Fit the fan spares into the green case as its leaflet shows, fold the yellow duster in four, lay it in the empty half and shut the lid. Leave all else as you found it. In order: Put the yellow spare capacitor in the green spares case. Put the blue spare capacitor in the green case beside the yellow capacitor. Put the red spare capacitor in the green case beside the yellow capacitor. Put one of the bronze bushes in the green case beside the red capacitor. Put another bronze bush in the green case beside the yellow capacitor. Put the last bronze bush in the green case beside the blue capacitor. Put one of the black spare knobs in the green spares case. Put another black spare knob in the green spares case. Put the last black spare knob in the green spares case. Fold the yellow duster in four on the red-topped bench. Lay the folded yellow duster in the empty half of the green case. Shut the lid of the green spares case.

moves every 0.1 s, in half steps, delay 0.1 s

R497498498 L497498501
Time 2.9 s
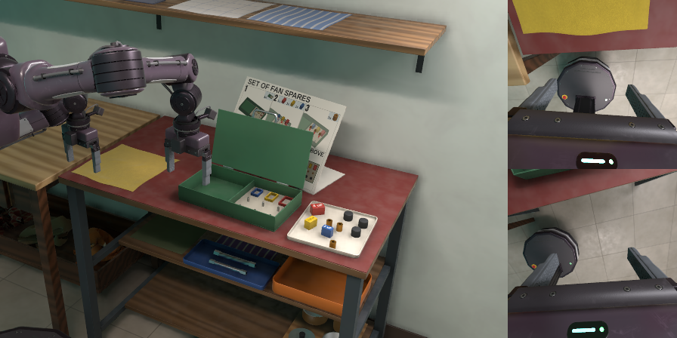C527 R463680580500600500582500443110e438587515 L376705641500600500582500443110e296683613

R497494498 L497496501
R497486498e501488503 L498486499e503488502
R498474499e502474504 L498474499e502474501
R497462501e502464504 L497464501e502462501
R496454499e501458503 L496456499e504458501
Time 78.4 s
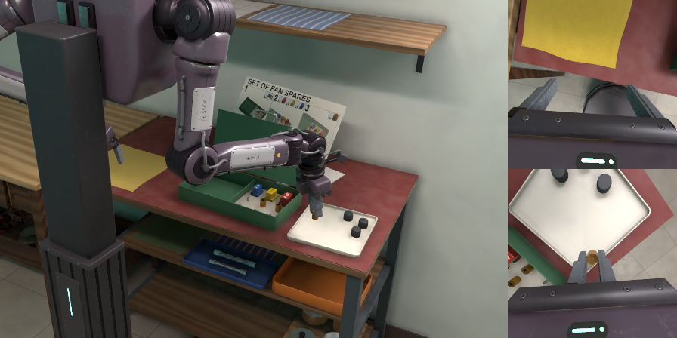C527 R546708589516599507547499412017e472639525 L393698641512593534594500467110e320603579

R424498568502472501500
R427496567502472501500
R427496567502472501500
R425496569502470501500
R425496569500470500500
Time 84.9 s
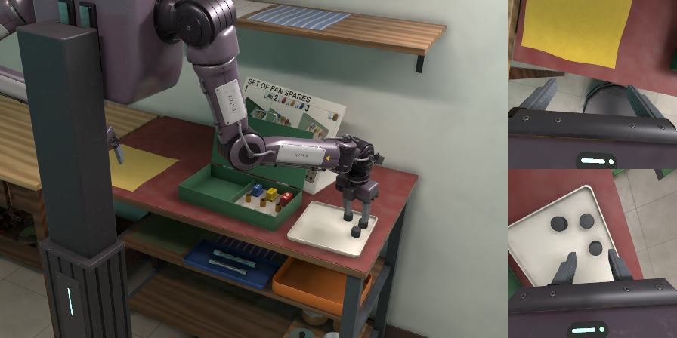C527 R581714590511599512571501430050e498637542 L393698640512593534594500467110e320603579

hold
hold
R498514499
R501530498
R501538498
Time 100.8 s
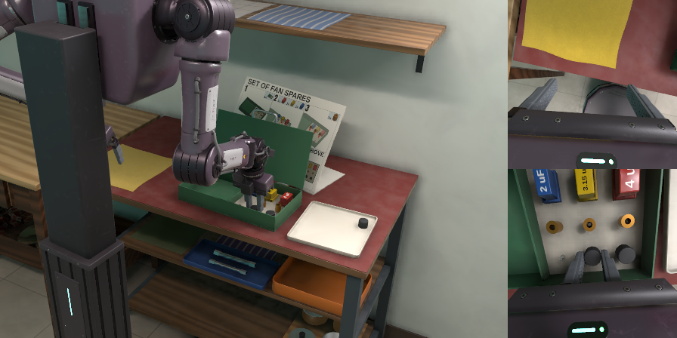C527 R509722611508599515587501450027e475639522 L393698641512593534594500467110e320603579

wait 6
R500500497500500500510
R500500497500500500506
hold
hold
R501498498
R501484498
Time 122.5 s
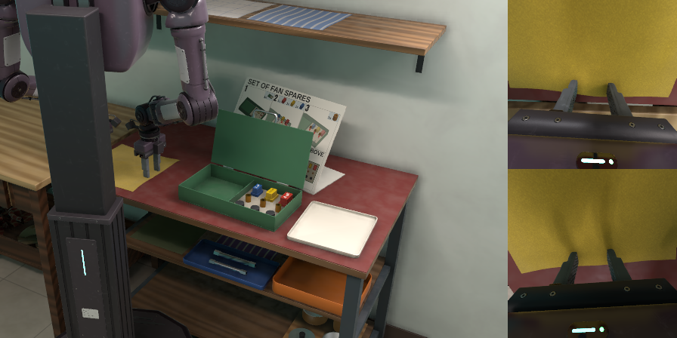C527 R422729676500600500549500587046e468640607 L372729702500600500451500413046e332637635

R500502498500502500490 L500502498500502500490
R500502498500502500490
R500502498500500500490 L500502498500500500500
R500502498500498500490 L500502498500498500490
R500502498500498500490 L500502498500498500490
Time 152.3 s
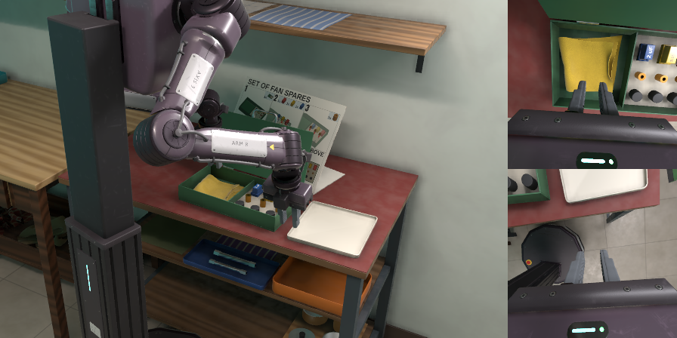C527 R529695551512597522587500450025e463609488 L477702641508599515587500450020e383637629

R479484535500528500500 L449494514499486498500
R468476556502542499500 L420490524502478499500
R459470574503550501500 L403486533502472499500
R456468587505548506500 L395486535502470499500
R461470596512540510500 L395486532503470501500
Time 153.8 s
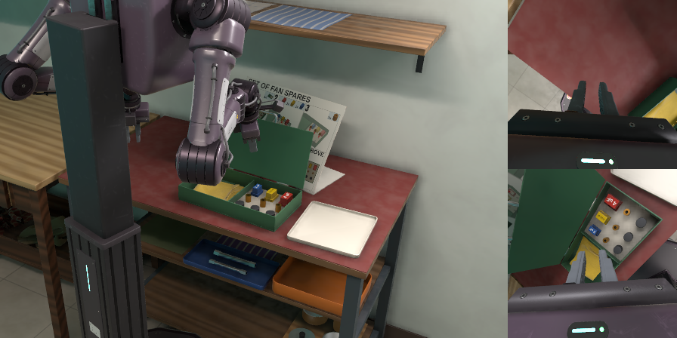C527 R504673625515588546511545411021e484633511 L411693662498598521599499515020e358615582

R469470603524526504500
R471470602523526502500
R472468601524526499500
R475468598526528498500
R490470583532528497500 L499498498
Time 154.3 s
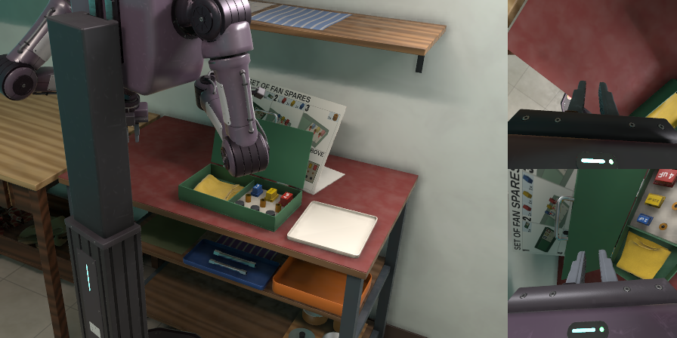C527 R497665653528576559489564424021e500639540 L410693663497598521599499515020e358615583

R512474563541528497500
R544484520547524496500
R565492483549518495500e523488421
R561496469543510496500e534484425
R543498474530506496500e525488452
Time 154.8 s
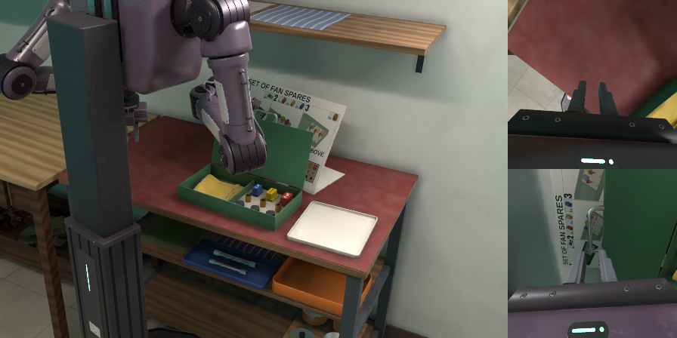C527 R508661659544547577479588458021e501638533 L410693663497598521599499515020e358615583

R521498487514504497500
hold
R499500498
hold
hold
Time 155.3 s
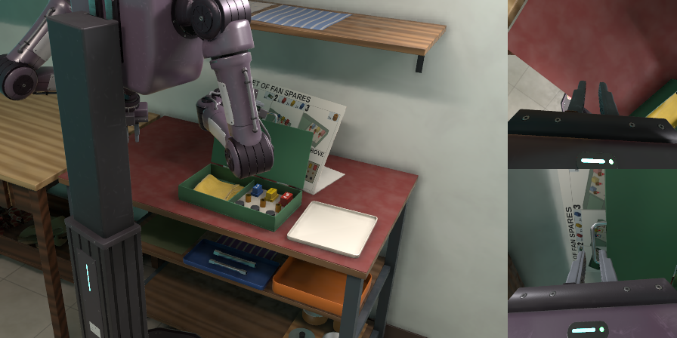C527 R511661657545541579480591464021e503637530 L410693663497598521599499515020e358615583

hold
hold
R502500495 L502498495
hold
hold
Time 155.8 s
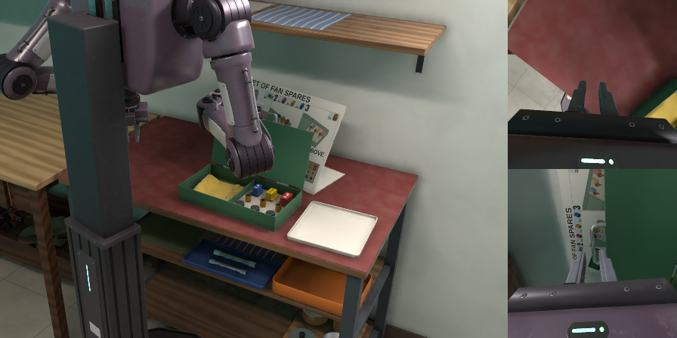C527 R511662657545541579480591464021e503637530 L411693662497598521599500515020e357615583

R508506512
R518514527
R522518534
R520518535
R517514529
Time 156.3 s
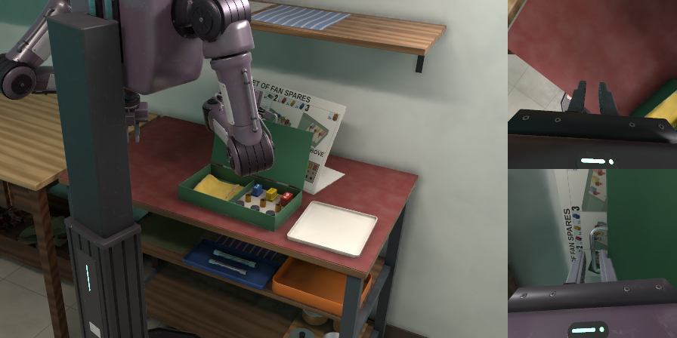C527 R516666664546541579480591464021e503638535 L411693662497598521599499515020e357615583

R513510521
R509508513
R506504508
R504500503
R500500500
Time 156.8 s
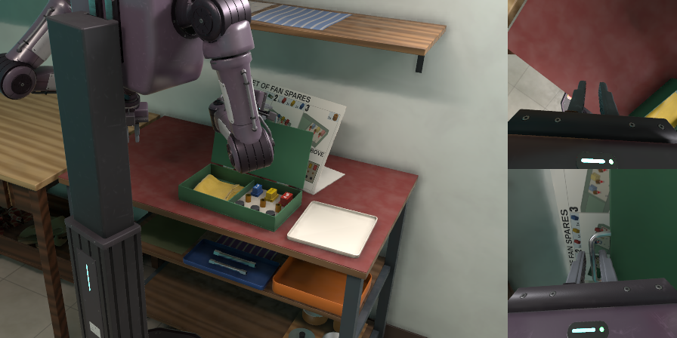C527 R518668668546541579480591464021e503638539 L411693662497598521599499515020e357615583

hold
R499498498502500499480
hold
hold
hold
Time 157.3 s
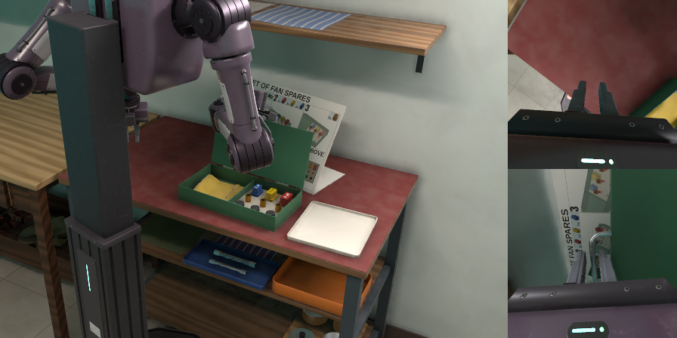C527 R518668668546541579480591464008e503638539 L411693662497598521599499515020e357615583

hold
R500494500500500500500
hold
hold
R489492479492500502500e508496489
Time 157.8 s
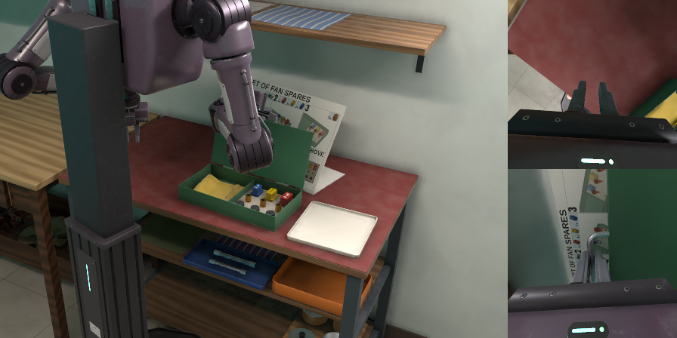C527 R518668668546541579479591465008e503638539 L411693662497598521599499515020e357615583

R475488454486500507500
R463490436480498510500
R457490423477498512500
R454498418473500513500e492496466
R455506420473500513500e494496474
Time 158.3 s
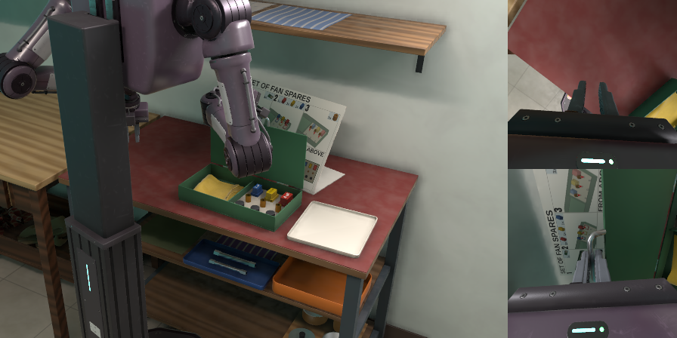C527 R508667651540560569469580448008e501637529 L411693662497598521599499515020e357614583

R457516423473498513500e490498476
R457524423473498513500e487498479
R457534423471500514500e488496481
R459544427471500514500e489496483
R461554432471500514500e487498482
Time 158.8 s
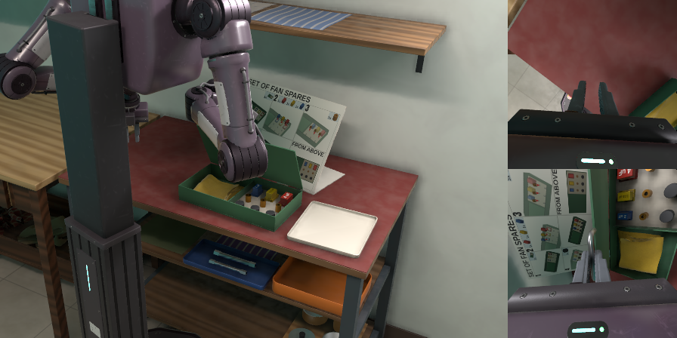C527 R497675632530580552460560431008e498636523 L411693662497598521599499515020e357614583

R465562435472500516500e486498480
R468568440472500516500e480496479
R471570447472500516500
R474574453472502516500
R477578458472502516500
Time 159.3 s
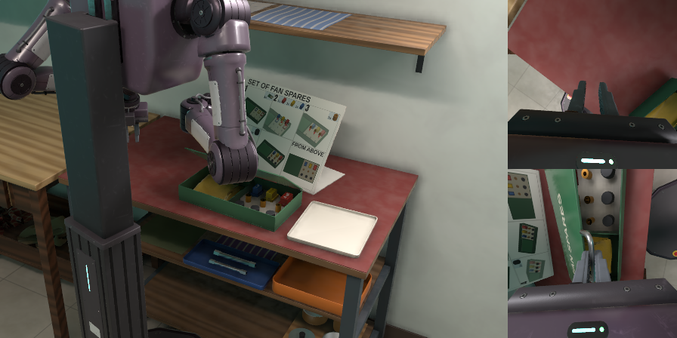C527 R488692616517594530453534418008e491635517 L411693662497598521599499515020e357615583

R482578464474502515500
R486574471476502514500
R489562479479502513500
R493550486485502510500
R496534491490502507500
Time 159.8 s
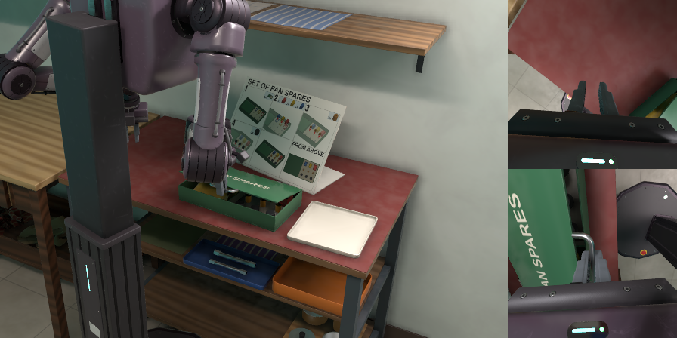C527 R484711609506599509451511413008e478636520 L410693662497598521599499515020e357615583

R499522494494502505500
R499518494495502503500
R500518496495502503500
R500514496495502503500
R501510497497502504500
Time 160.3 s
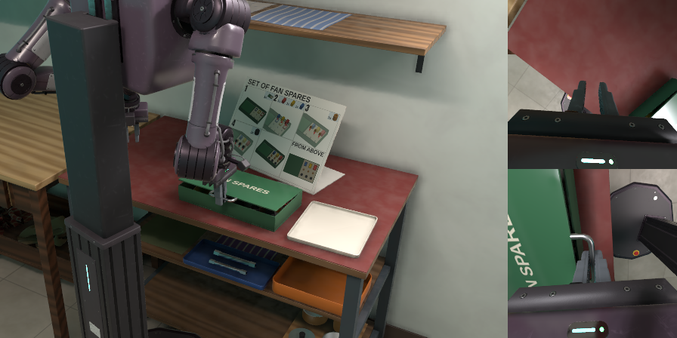C527 R483716608503600504451504413008e475636523 L410693662497598521599499515020e357615583

R501508497497502504500
R501506497
R501508497498502501500
R501508497496502502500
R501508497
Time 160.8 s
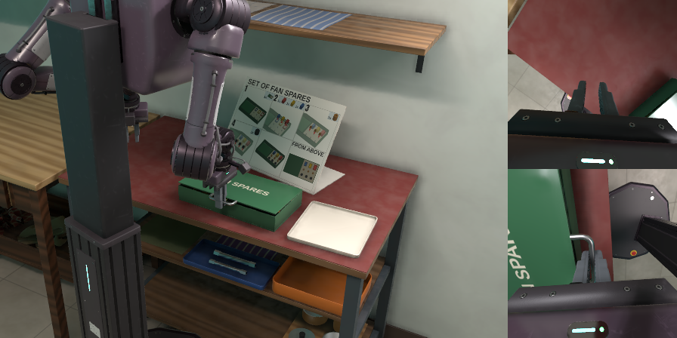C527 R483719608501600501451501413008e473637525 L410693662497598521599499515020e357615583

R501506497498502501500
R502504499
hold
hold
hold
R502500499501502502512
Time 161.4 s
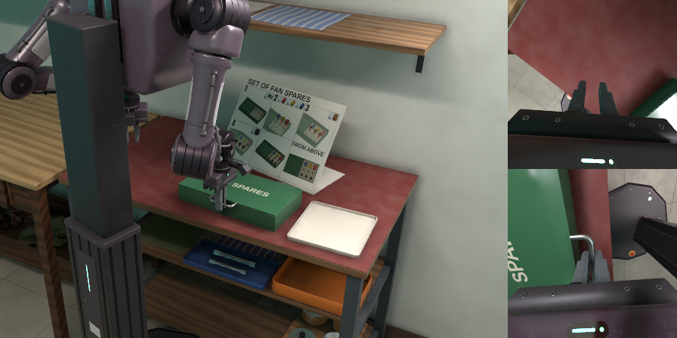C527 R483720608501600500451500413008e473637526 L410693662497598521599499515020e357615583

hold
R502498499500502500500
hold
hold
hold
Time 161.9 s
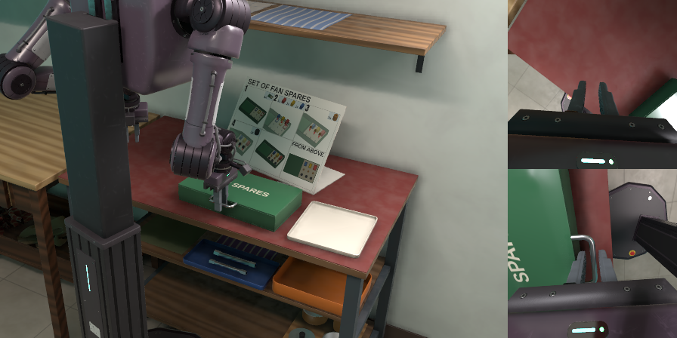C527 R484720608500600500450500413020e473637526 L411693662497598521599499515020e357615583

R499488498
R499468498
R498452496
R497444495
R494440492
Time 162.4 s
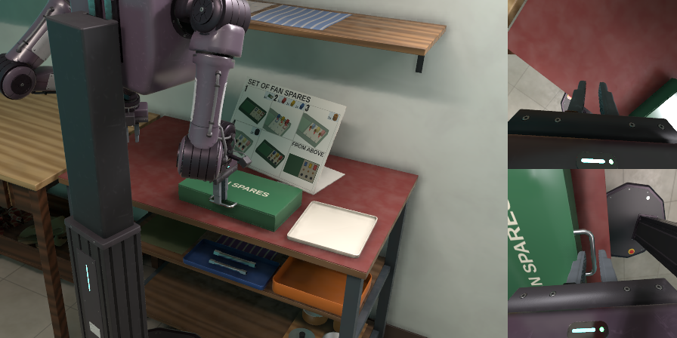C527 R483711608500600500450500413020e479637523 L410693662497598521599499515020e357615583

R485438488
R474436479
R463434471
R462442470e579488492
R471458474e556488496
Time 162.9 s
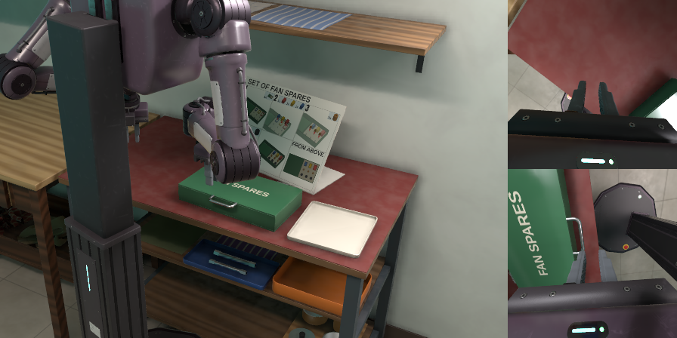C527 R476694602501600500450500413020e499635520 L411693662497598521599499515020e357615583

R483474484
R492488493
R496498497
hold
hold
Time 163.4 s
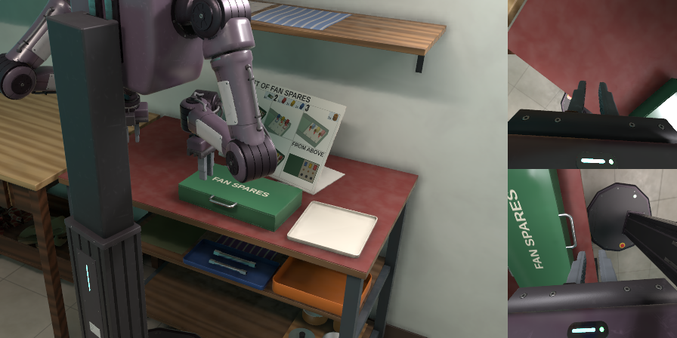C527 R473690600500600500450500413020e503634520 L411693662497598521599499515020e357615583

hold
hold
R498500501
hold
hold
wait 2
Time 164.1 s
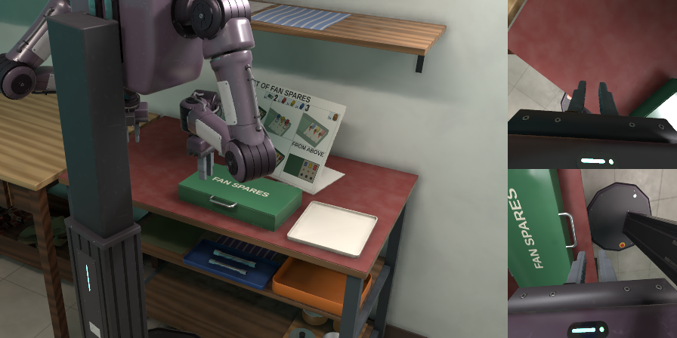C527 R473690601500600500450500413020e503634521 L411693662497598521599499515020e357615583

hold
hold
hold
hold
hold
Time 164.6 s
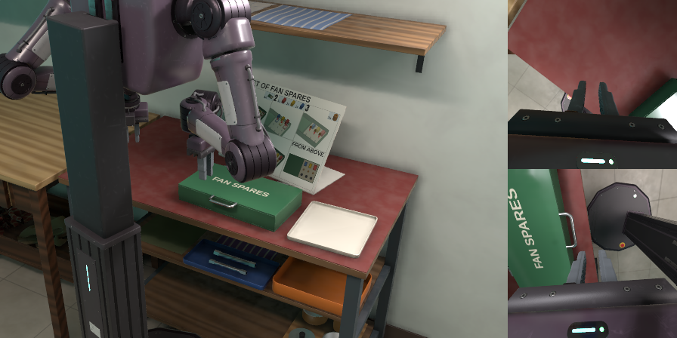C527 R473690601500600500450500413020e503634521 L411693662497598521599499515020e357615583

done
